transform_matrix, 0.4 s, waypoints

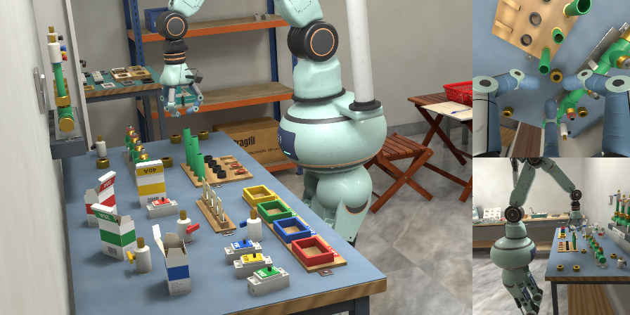R 423 50 159, 1 0 -100, 100 2 1, 33, tips 0 -24 133, 21 12 133, -21 12 133. Base. Camera 714 1767 574, -24 -92 -30, -96 27 -8
matrix: -0.020 1.000 0.010 0.423 1.000 0.020 -0.005 0.050 -0.005 0.010 -1.000 0.159; gripper: 0.033; thumb: 0.000 -0.024 0.133; index: 0.021 0.012 0.133; middle: -0.021 0.012 0.133
base: 0.000 0.000 0.000

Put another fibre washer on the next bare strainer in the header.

matrix: -0.020 1.000 0.004 0.320 1.000 0.020 0.000 0.131 0.000 0.004 -1.000 0.115; gripper: 0.032; thumb: 0.000 -0.025 0.133
